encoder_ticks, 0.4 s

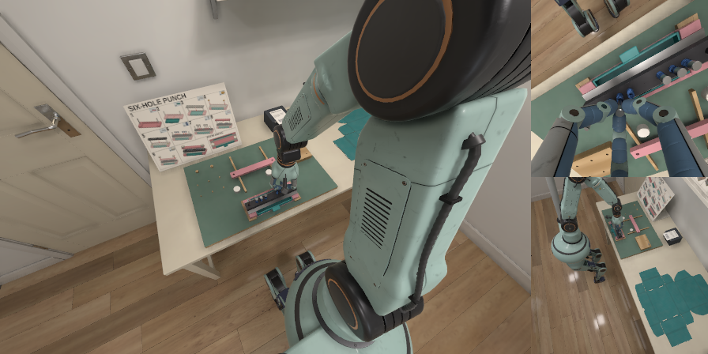R joints 6 9 131 3 30 -38, 330 -35 887, 1 1 -100, 87 49 1, 7, tips 0 -11 146, 10 6 146, -10 5 146. Torso joints 233. Base. Head -26 56. Camera 39 179 1469, 51 -25 -83, -44 -90 0
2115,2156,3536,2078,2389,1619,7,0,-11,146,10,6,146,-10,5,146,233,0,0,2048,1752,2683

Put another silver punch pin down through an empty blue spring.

2114,2174,3540,2074,2366,1622,0,0,-4,142,0,0,140,1,-1,140,233,0,0,2048,1753,2683
